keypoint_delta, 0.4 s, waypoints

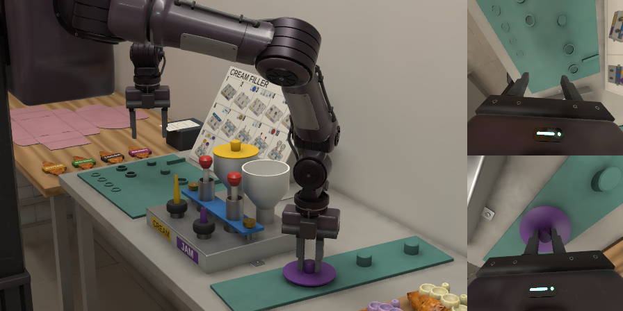R 152 726 1402, 0 100 0, 97 0 -25, 24. L -221 595 1887, 0 100 0, 99 0 11, 66. Base. Camera 1613, 0 33 94, 100 1 0

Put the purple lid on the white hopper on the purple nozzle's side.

R499493501524500494477499506 L500500500 B500500500
